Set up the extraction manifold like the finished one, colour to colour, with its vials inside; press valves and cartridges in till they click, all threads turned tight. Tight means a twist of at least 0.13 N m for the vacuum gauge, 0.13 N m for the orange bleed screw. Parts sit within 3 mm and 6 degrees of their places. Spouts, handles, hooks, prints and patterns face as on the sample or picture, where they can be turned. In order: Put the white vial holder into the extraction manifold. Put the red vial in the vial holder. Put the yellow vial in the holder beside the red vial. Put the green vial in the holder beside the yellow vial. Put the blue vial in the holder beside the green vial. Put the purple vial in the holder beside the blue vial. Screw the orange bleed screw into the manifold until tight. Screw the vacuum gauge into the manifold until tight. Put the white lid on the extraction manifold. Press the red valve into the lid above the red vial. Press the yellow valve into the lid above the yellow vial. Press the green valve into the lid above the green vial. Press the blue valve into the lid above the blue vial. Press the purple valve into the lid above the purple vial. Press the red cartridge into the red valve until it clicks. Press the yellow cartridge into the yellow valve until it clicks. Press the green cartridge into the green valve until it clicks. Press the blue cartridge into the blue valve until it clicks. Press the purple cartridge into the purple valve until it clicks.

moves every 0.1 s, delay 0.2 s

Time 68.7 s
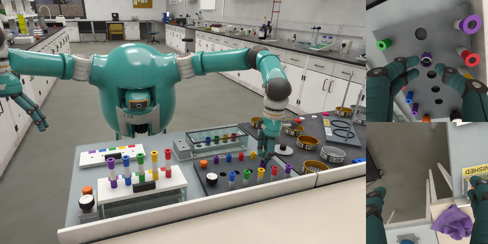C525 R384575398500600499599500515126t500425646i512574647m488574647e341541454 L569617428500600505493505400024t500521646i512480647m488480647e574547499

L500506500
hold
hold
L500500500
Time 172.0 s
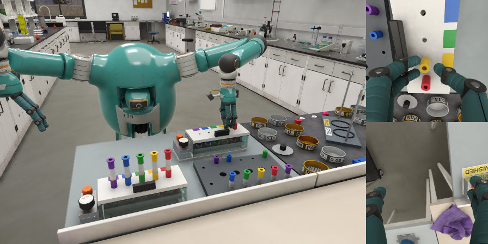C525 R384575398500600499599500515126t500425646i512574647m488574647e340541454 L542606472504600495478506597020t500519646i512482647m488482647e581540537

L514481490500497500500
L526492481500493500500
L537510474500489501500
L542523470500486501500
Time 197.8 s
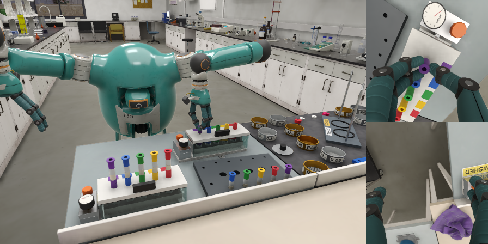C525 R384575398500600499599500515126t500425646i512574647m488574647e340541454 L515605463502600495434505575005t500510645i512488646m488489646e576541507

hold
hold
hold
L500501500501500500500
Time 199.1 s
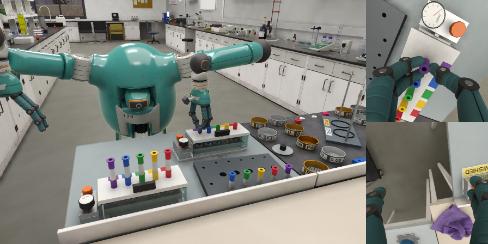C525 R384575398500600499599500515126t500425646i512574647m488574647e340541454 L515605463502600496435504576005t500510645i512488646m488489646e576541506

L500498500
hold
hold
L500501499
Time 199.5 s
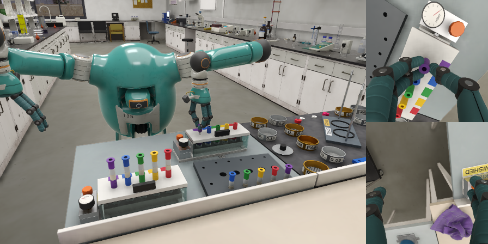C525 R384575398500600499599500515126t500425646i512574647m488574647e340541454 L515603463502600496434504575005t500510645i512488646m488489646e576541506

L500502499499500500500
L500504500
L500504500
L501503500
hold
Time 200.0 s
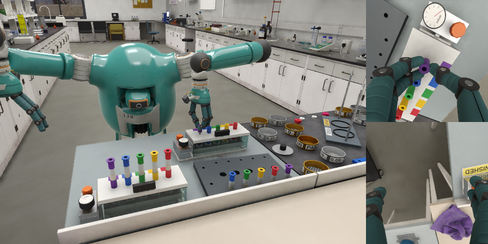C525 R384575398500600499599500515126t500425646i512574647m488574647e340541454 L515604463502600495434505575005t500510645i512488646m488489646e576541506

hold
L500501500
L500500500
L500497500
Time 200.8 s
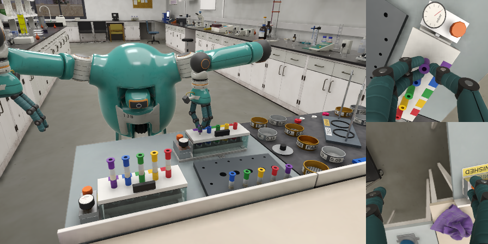C525 R384575398500600499599500515126t500425646i512574647m488574647e340541454 L515604463502600495434505575005t500510645i512488646m488489646e576541507

hold
L499501500
L499503500
L500505500
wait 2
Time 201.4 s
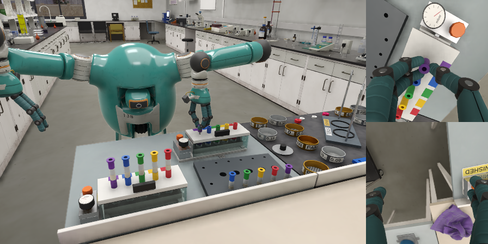C525 R384575398500600499599500515126t500425646i512574647m488574647e340541454 L515604463502600495434505575005t500510645i512488646m488489646e576541506

L500501500
hold
hold
hold
L500497500
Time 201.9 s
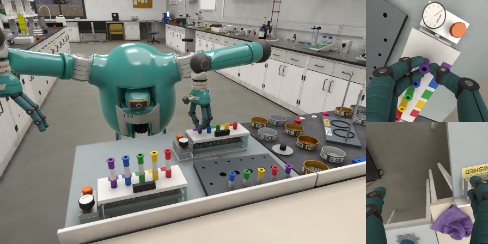C525 R384575398500600499599500515126t500425646i512574647m488574647e340541454 L515605463502600495434505575005t500510645i512488646m488489646e576541506

L500495500
L500496500
L500498500
hold
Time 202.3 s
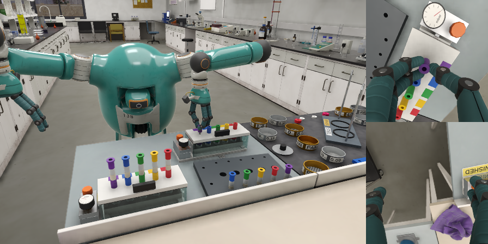C525 R384575398500600499599500515126t500425646i512574647m488574647e340541454 L515604463502600495434505575005t500510645i512488646m488489646e576541506

hold
L500501500
L500502500
L500504500
L500505500
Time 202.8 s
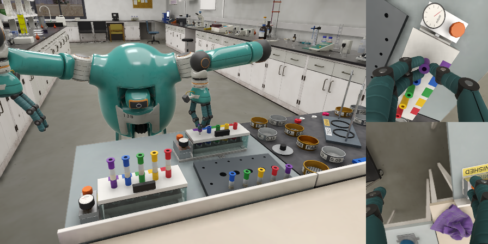C525 R384575398500600499599500515126t500425646i512574647m488574647e340541454 L515603463502600495434505575005t500510645i512488646m488489646e576541507

hold
hold
hold
L500504500t500485493i500513495m500512496
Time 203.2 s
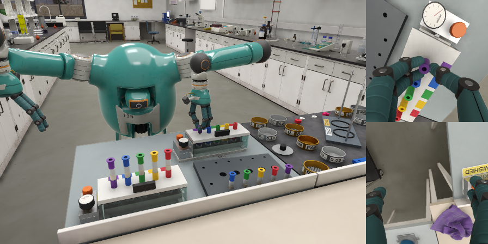C525 R384575398500600499599500515126t500425646i512574647m488574647e340541454 L515605463502600495434505575005t500510645i512488646m488489646e576542506

L500506500t500482491i500515493m500515494
L500508500t500481490i500515493
L501511500
L501513500t500482491e501501500
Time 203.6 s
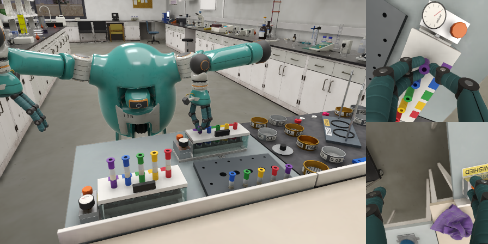C525 R384575398500600499599500515126t500425646i512574647m488574647e340541454 L515606463502600495434505575004t500510645i512489645m488490646e576542506

L502514500
L502512500t500482491i500513495m500515494
hold
L501508500
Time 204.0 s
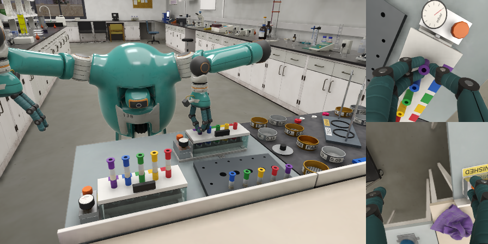C525 R384575398500600499599500515126t500425646i512574647m488574647e340541454 L515607463502600494434506575003t500509644i512488645m488490646e576542506

L501504500
L501504499
hold
hold
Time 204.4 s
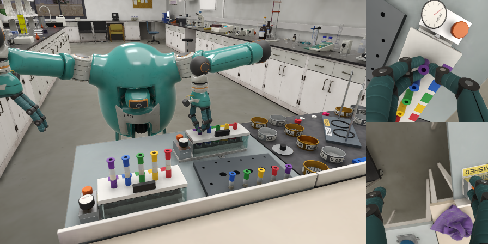C525 R384575398500600499599500515126t500425646i512574647m488574647e340541454 L515607463502600495434505575003t500509644i512488645m488490646e576542506

hold
L500500499
hold
hold
hold
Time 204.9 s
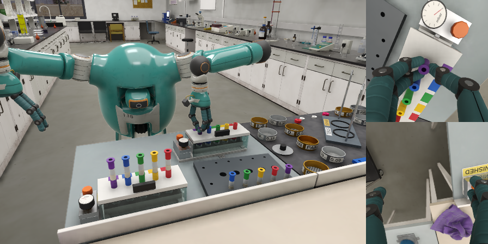C525 R384575398500600499599500515126t500425646i512574647m488574647e340541454 L515607463502600495434505575004t500509645i512488646m488489646e576542506

L500500500
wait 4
L500502500t500491496i500506498m500507497
L501504500t500501500i500499500m500499500
L501505500t500502500i500498500m500498500
Lt500503500i500497500m500497500
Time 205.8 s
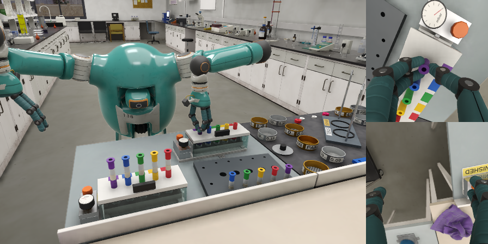C525 R384575398500600499599500515126t500425646i512574647m488574647e340541454 L515607463502600495434505575004t500510645i512488646m488489646e576542506

Lt500503500i500496500m500497500
Lt500506500i500495500m500494500
L500500500t500507500i500495500
Lt500505500i500498500m500497500
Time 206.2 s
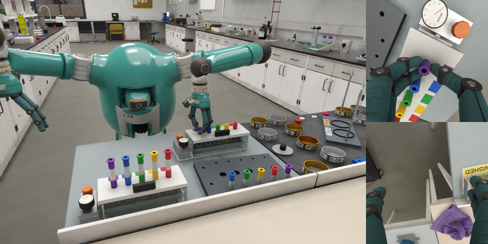C525 R384575398500600499599500515126t500425646i512574647m488574647e340541454 L515608463502600495434505575011t500513645i512484646m488486647e576542506

hold
Li500501501
hold
L500498500
L500496500
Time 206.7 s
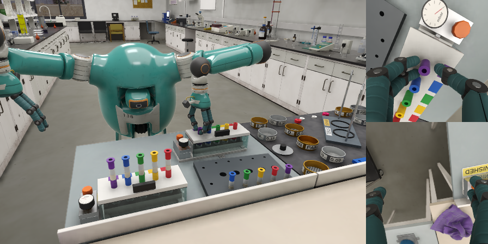C525 R384575398500600499599500515126t500425646i512574647m488574647e340541454 L515608463502600495434505575021t500520645i512481646m488482647e576542506

L500493500
L500488500
L500484500
L507483494
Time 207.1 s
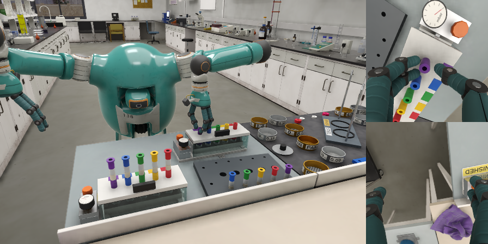C525 R384575398500600499599500515126t500425646i512574647m488574647e340541454 L515606463502600495434505575021t500520645i512481647m488482647e576542506

L517484484
L529491473
L539501465501501500500
L545508460
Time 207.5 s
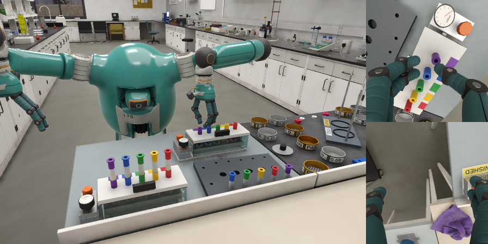C525 R384575398500600499599500515126t500425646i512574647m488574647e340541454 L520599458502600495434505575021t500520645i512481647m488482647e576540508

L545510459
L545510459500500499500e497506488
L545510458e494505482
L545510458500501499500e493507480
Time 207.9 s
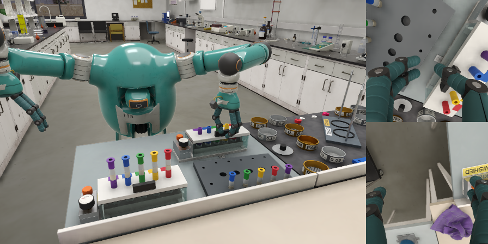C525 R384575398500600499599500515126t500425646i512574647m488574647e340541455 L542602439502600497435504576021t500520645i512481647m488482647e576544506

L545511458e491509476
L543511460500500500500
L541512462
L533512469
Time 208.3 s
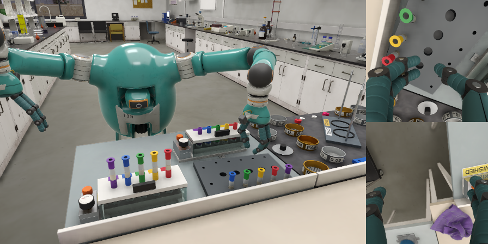C525 R384575398500600499599500515126t500425646i512574647m488574647e340541455 L561607421502600498435503576021t500520645i512481647m488482647e572547496

L521509479
L510506489
hold
L500500499
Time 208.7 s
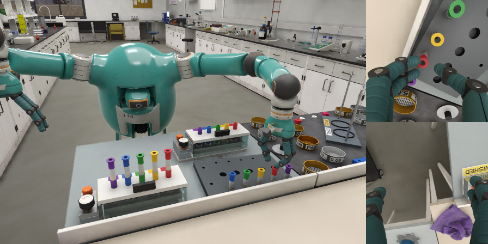C525 R384575398500600499599500515126t500425646i512574647m488574647e340541455 L572610412502600498435503576021t500520645i512481647m488482647e568551488

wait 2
L500500500
L500501500t500502501i500498500m500498500
L501505500
L501509500
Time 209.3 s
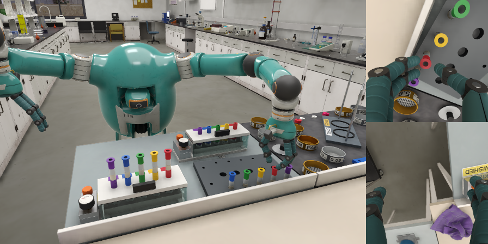C525 R384575398500600499599500515126t500425646i512574647m488574647e340541455 L572611411503600498435504576021t500520645i512481647m488482647e568551487

L501511500
L500510500
L500506500
L500502499500500499500
